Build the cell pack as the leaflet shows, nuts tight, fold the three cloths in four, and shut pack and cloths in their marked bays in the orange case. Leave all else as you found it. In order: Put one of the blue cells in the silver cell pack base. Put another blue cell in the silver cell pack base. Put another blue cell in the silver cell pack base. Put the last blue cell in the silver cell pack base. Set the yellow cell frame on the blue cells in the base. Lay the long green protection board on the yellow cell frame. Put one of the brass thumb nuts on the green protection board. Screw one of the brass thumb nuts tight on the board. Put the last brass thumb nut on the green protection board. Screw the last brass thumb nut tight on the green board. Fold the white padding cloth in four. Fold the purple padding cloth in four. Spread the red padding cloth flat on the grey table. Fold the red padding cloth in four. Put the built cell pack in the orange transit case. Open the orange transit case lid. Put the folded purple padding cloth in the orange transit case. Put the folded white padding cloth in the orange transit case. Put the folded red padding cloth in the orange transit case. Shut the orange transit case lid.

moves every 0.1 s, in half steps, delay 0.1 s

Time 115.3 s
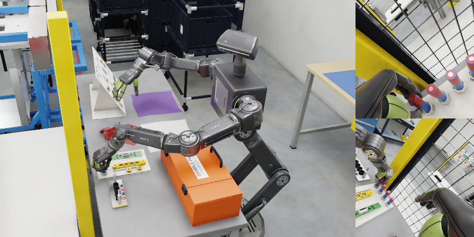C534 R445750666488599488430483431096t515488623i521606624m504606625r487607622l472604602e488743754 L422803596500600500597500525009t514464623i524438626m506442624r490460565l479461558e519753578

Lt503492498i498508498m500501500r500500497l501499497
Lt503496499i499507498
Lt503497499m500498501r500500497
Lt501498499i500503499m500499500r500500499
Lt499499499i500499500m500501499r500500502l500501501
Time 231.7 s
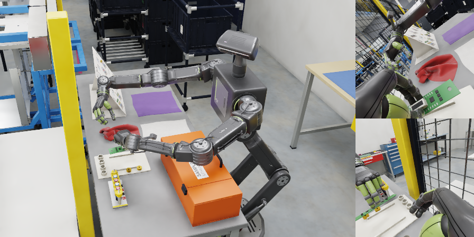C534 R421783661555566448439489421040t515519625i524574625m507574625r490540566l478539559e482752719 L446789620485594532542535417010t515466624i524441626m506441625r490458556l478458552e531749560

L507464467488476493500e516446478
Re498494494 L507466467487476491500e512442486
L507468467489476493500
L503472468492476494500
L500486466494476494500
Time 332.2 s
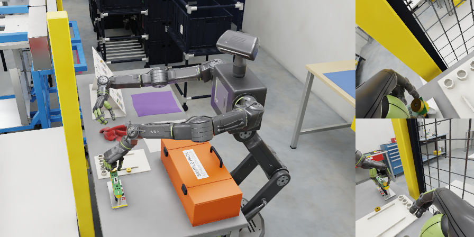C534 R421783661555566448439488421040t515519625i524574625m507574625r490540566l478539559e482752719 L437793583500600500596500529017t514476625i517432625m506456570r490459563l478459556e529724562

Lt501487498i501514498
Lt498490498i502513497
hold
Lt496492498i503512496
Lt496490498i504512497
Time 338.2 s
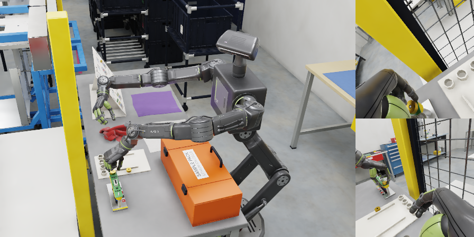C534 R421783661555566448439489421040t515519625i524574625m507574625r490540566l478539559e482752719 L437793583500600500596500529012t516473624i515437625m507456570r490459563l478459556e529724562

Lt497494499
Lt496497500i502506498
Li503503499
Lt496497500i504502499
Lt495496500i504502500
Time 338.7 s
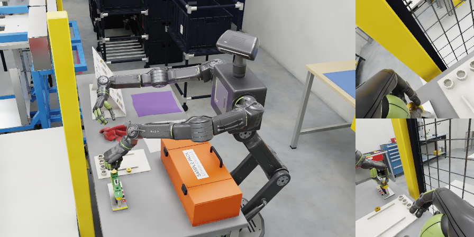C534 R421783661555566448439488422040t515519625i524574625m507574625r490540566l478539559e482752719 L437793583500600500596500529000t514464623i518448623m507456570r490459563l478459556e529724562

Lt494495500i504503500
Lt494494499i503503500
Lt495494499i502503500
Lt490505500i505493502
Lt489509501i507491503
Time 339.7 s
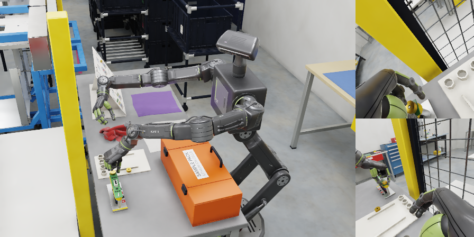C534 R421783661555566448439489421040t515519625i524574625m507574625r490540566l478539559e482752719 L437793583500600500596500529009t501471625i529439626m506456570r490459563l478459556e529724562

Lt511501500i491499500
Lt505494499i496506499
Lt501489498i500512498
Lt500488498i501513498
Lt498492499
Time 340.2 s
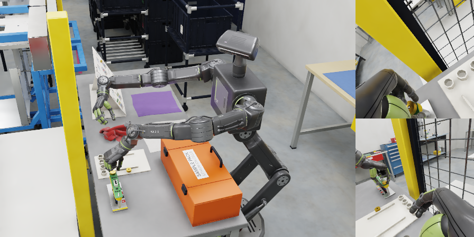C534 R421783661555566448439489421040t515519625i524574625m507574625r490540566l478539559e482752719 L437793583500600500596500529008t516471624i516439625m507456570r490459563l478459556e529724562

Lt497496499i501504498
Lt496498500i502502499
Lt496498499i504501499
Lt496497500i504501500
Lt496496500i504502500
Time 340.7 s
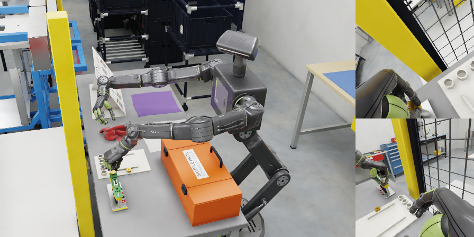C534 R421783661555566448439489422040t515519625i524574625m507574625r490540566l478539559e482752719 L437793583500600500596500529000t512462622i519448623m506455570r490459563l478459556e529724562

Li503503500
Lt497496500i503503500
Lt497496500
Lt491507501i507492503
Lt489509501i508489503
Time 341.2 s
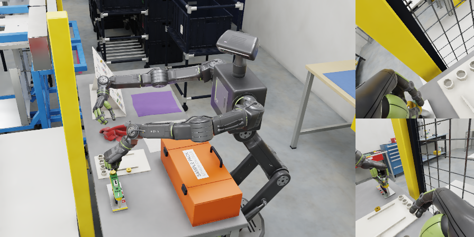C534 R421783661555566448439488422040t515519625i524574625m507574625r490540566l478539559e482752719 L437793583500600500596500529000t509460624i524452623m506455570r490459563l478459556e529724562

Lt492510500i506490502
Lt501509500i498491500
Lt510509500i489492500
Lt515507500i485493500
Lt513503500i488497500
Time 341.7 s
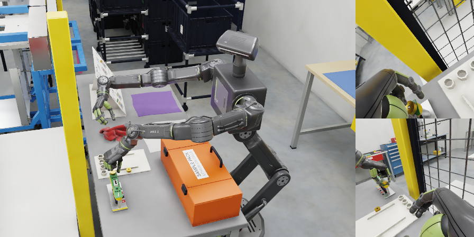C534 R421783661555566448439489421040t515519625i524574625m507574625r490540566l478539559e482752719 L437793583500600500596500529012t504473625i527437625m506455570r490459563l478459556e529724562

Lt507497499i494503499
L502498501t503490499i499510499
Lt501487498i501513498
Lt498490498
Li501506498
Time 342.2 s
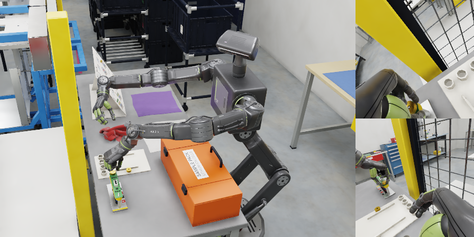C534 R421783661555566448439489422040t515519625i524574625m507574625r490540566l478539559e482752719 L437793583500600500596500529004t516468624i516442624m507456570r490459563l478459556e529724562

Lt496498500i502503499
Lt496498500i503502499
Lt496497500i504501500
Lt496496500i504502500
Lt496496500i504502500
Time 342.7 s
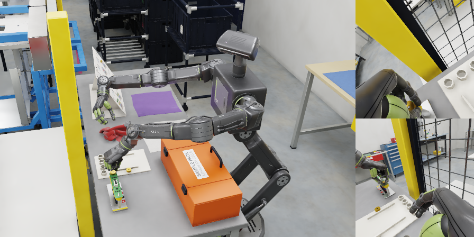C534 R421783661555566448439489422040t515519625i524574625m507574625r490540566l478539559e482752719 L437793583500600500596500529000t511462622i520449622m506456570r490459563l478459556e529724562

Li503503500
Lt497496500i502503500
Lt492506501i506493503
Lt490509501i508490503
Li507490502
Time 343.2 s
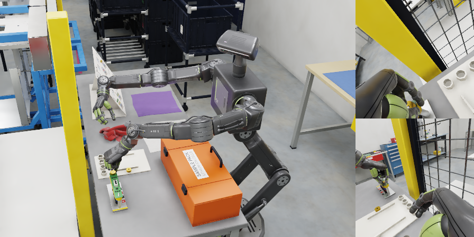C534 R421783661555566448439488422040t515519625i524574625m507574625r490540566l478539559e482752719 L437793583500600500596500529000t507461624i525450623m506456570r490459563l478459556e529724562

Lt497508500i500492500
Lt507509500i492492500
Lt514509500i486492500
Lt515506500i486495500
L502498501t510499500i492501500
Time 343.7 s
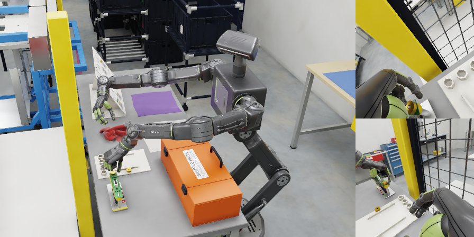C534 R421783661555566448439489421040t515519625i524574625m507574625r490540566l478539559e482752719 L437793583500600500596500529014t507475625i523435626m506456570r490459563l478459556e529724562

Lt505492499i498508499
Lt501487498i501513498
Lt498489498i501512498
Li501507498
Lt497497499i502503499
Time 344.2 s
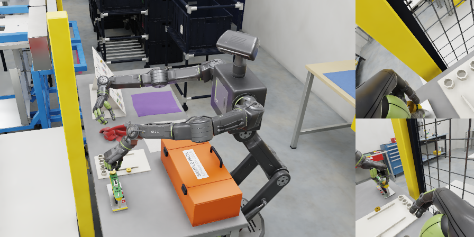C534 R421783661555566448439489422040t515519625i524574625m507574625r490540566l478539559e482752719 L437794583500600500596500529001t516466623i516445624m507456570r490459563l478459556e529724562

Lt497498500i503502499
Lt496498500i503501500
Lt496497500i504502500
Lt496496500i504502500
Lt496496500i503503500
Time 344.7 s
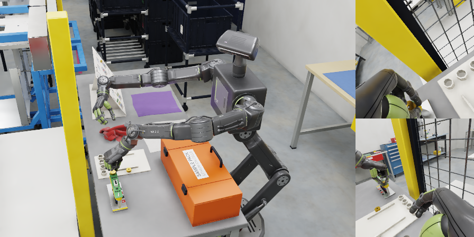C534 R421783661555566448439489422040t515519625i524574625m507574625r490540566l478539559e482752719 L437794583500600500596500529000t511462623i521449623m506455570r490459563l478459556e529724562

Lt497496500i502503499
Lt492505501i505494502
Lt491508501i507491503
Lt490508501i508491503
Lt495506500i503493501
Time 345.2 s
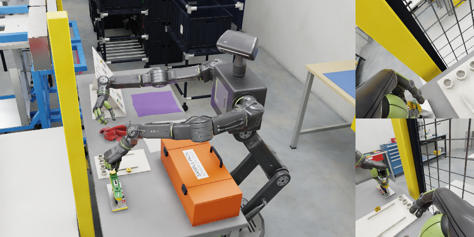C534 R421783661555566448439488422040t515519625i524574625m507574625r490540566l478539559e482752719 L437793583500600500596500529000t504465624i528446625m506455570r490459563l478459556e529724562

Lt504507500i495493500
Lt513508500i488492500
Lt516507500i485494500
Lt512503500i489498500
Lt506496499i495505499
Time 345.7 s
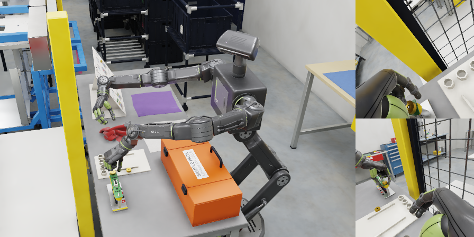C534 R421783661555566448439489421040t515519625i524574625m507574625r490540566l478539559e482752719 L437794583500600500596500529015t510475625i520434626m506455570r490459563l478459556e529724562

Lt502490498i500511498
Lt501487497i502513497
Lt498491498
Lt497495499
Lt496498500i502502500
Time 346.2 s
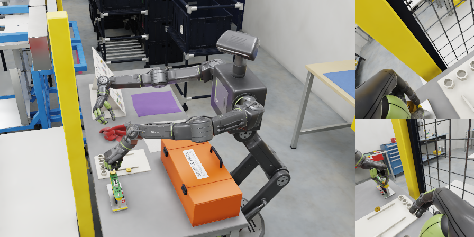C534 R421783661555566448439489422040t515519625i524574625m507574625r490540566l478539559e482752719 L437794583500600500596500529000t516464622i517446623m507456570r490459563l478459556e529724562

Lt496498500i503501500
Lt496497500i504502500
Lt496496500i504502499
Lt496496501i504503500
Lt497496500i503503500
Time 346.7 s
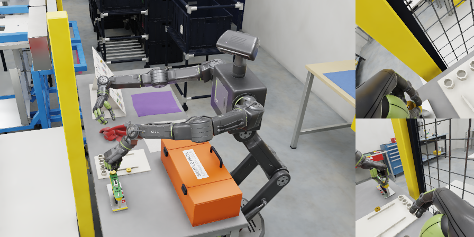C534 R421783661555566448439489422040t515519625i524574625m507574625r490540566l478539559e482752719 L437794583500600500596500529000t510461623i521449623m506456570r490459563l478459556e529724562

Lt497496500i502503500
Lt492507501i506492503
Lt490509501i508490503
Lt491509500i506490502
Lt499508499i499492500
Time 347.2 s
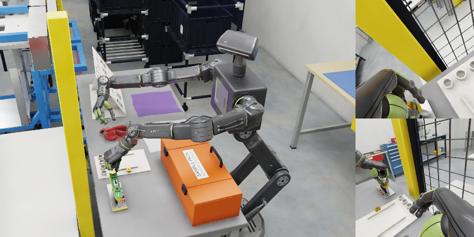C534 R421783661555566448439489422040t515519625i524574625m507574625r490540566l478539559e482752719 L437793583500600500596500529000t503465625i529445625m506456570r490459563l478459556e529724562

Lt509509500i491491500
Lt515508500i486492500
Lt514504500i487496500
L502498501t509498499i493503499
Lt503492499i498509499
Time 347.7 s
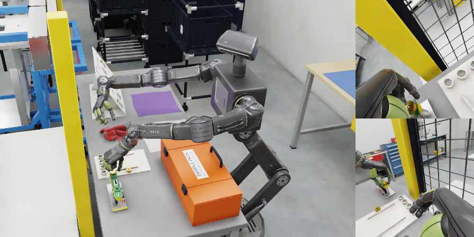C534 R421783661555566448439488421040t515519625i524574625m507574625r490540566l478539559e482752719 L437794583500600500596500529017t513476625i518433625m506456570r490459563l478459556e529724562

Lt501488498i501513498
Lt498490498i502511498
hold
Lt498497500
Lt498499500
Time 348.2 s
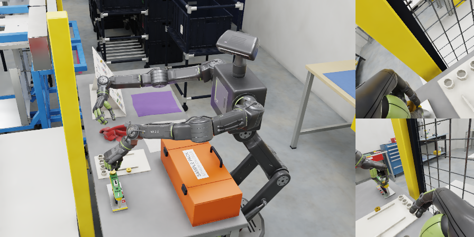C534 R421783661555566448439489422040t515519625i524574625m507574625r490540566l478539559e482752719 L437794583500600500596500529000t515464622i517447623m507456570r490459563l478459556e529724562

Lt498499500i501500500
Lt498499500i502501500
Lt498499500
Lt498499500i502501500
Lt498499500
Lt500500501i501499500
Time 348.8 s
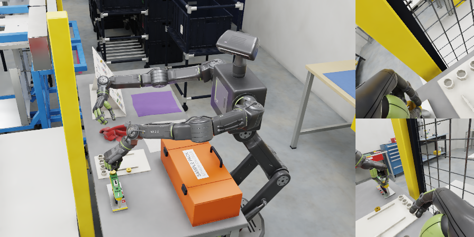C534 R421783661555566448439489422040t515519625i524574625m507574625r490540566l478539559e482752719 L437794583500600500596500529000t511462622i520449623m506456570r490459563l478459556e529724562

Lt499506501i501493501
Lt497513502i502487502
Lt496513501i502487502
Lt499510501i500491502
Lt503505500i497496501
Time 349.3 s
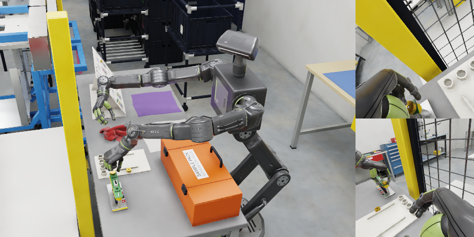C534 R421783661555566448439489422040t515519625i524574625m507574625r490540566l478539559e482752719 L437794583500600500596500529013t508474624i522436625m506456570r490459563l478459556e529724562

Lt506503500i495498500
Lt506501500i495499500
Lt500499500i500499500m500500501
Lt501498500i498498500m500501504r500500502l500501501
Lt501499500i498498500r500501503l500500502
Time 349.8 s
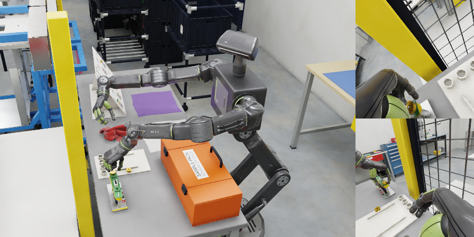C534 R421783661555566448439489422040t515519625i524574625m507574625r490540566l478539559e482752719 L437794583500600500596500529018t513477624i518432626m506456571r490459563l478459556e529724562

Lr500501503l500500502
L502498499l500500501
L499496498500498500500t501502500i500498500
L497496497498494501500i500498500
L496496495498492501500l501501501
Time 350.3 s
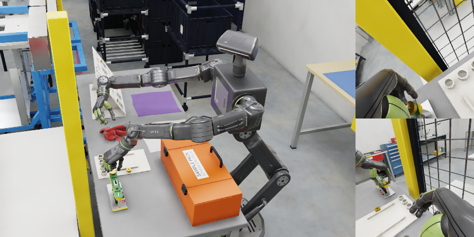C534 R421783661555566448439489422040t515519625i524574625m507574625r490540566l478539559e482752719 L436793582500600500595500530019t515477624i515430626m507457574r490460566l478460559e529724562

L499496490500492500500t500501500
L502496487500490500500
L506498486500490500500
L507498488500490500500
L505498490500492500500
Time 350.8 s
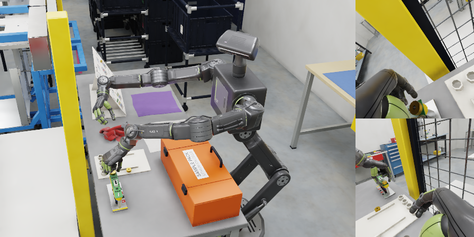C534 R421783661555566448439489421040t515519625i524574625m507574625r490540566l478539559e482752719 L436793579500600500592500538020t515478624i515429626m507457574r490460566l479461559e529724563

L504498493500494500500
hold
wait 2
Lt500497500i500503500
L502498501t500493499i500507499m500500499r500500499l500500499
L502500501t500497500i500503500m499500500r501500500l500501500
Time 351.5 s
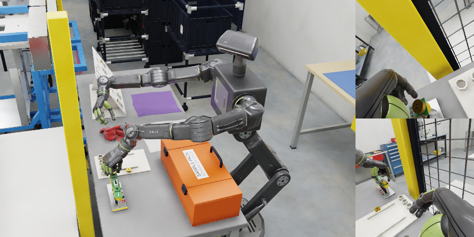C534 R421783661555566448439489422040t515519625i524574625m507574625r490540566l478539559e482752719 L436793578500600500591500542018t515477624i515430626m507457574r490460566l479461559e529724562

Lt500493499i500507499m500500499r500500499l500500499
Lt501490498i501509498m500500497r500500497l501500497
Lt501487497i501512497
Lt501487497i501510497m500500497r500500497
Lt501486497i502511497m500500497r500500497l501499498
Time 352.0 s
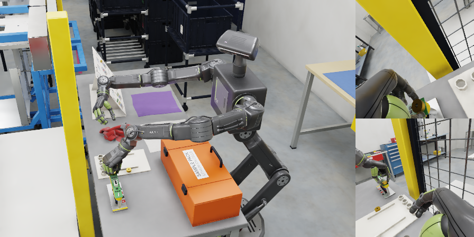C534 R421783661555566448439489422040t515519625i524574625m507574625r490540566l478539559e482752719 L436794578500600500591500542010t515472624i516437625m506456571r490460563l479461556e529724562

Li502511497m500500497l500500498
Lt501486496m500500497r500500497l500500498
Lm500500497r500500497l500500498
hold
Li501512496m500500497r500499498l500499498
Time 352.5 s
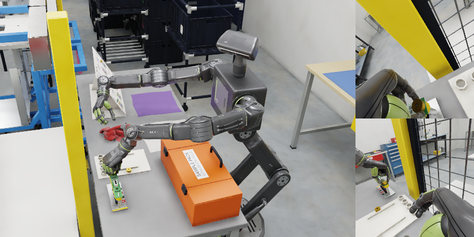C534 R421783661555566448439489422040t515519625i524574625m507574625r490540566l478539559e482752719 L436794578500600500591500542009t515471624i516437625m507456566r490460559l479460553e529724562

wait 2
Lt502479493i503518493m500499499r499499499l500499499
L502504499t503471489i505526489
L502508499t503470488r500499499
L502512501t503469488i505526489r500498499
hold
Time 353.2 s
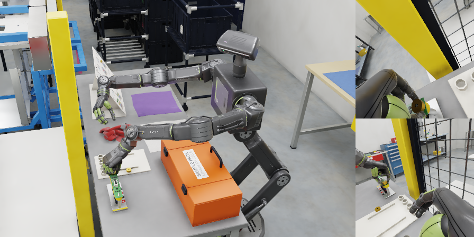C534 R422783661554566448439488422040t515519625i524574625m507574625r490540566l478539559e482752719 L436794578500600500591500542009t515471624i515438624m507455563r490458557l478459551e529724562

L502512499
L502514499
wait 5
L502514499499502498500
L502516501499506498500
L504518501500508500500
